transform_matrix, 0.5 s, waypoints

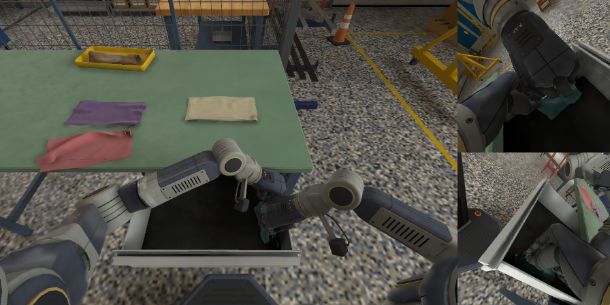R 285 -121 796, 0 0 -100, 0 100 0, 1, tips 14 34 125, 21 49 125, 4 50 126, -13 47 122, -28 49 109. L 372 -122 798, 0 -4 -100, 0 100 -4, 0, tips 16 -37 126, 22 -51 126, 4 -49 127, -13 -47 122, -27 -49 109. Base. Head 0 52. Camera 108 -2 1375, 61 0 -79, 0 -100 0
right matrix: -1.000 -0.003 -0.004 0.285 -0.003 1.000 -0.003 -0.121 0.004 -0.003 -1.000 0.796; gripper: 0.001; thumb: 0.014 0.034 0.125; index: 0.021 0.049 0.125; middle: 0.004 0.050 0.126; ring: -0.013 0.047 0.122; little: -0.028 0.049 0.109
left matrix: -1.000 0.003 0.000 0.372 0.003 0.999 -0.041 -0.122 0.000 -0.041 -0.999 0.798; gripper: 0.000; thumb: 0.016 -0.037 0.126; index: 0.022 -0.051 0.126; middle: 0.004 -0.049 0.127; ring: -0.013 -0.047 0.122; little: -0.027 -0.049 0.109
base: 0.000 0.000 0.000
head: -0.001 0.909

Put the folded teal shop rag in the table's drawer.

right matrix: -1.000 0.001 0.001 0.286 0.000 0.977 -0.212 -0.035 -0.001 -0.212 -0.977 0.738; gripper: 0.000; thumb: 0.016 0.049 0.120; index: 0.021 0.044 0.123; middle: 0.004 0.046 0.124; ring: -0.013 0.046 0.122
left matrix: -1.000 0.001 0.001 0.372 0.001 0.971 -0.239 -0.036 -0.001 -0.239 -0.971 0.739; thumb: 0.016 -0.052 0.121; index: 0.021 -0.043 0.123; middle: 0.004 -0.044 0.124; ring: -0.013 -0.048 0.122; little: -0.028 -0.049 0.109
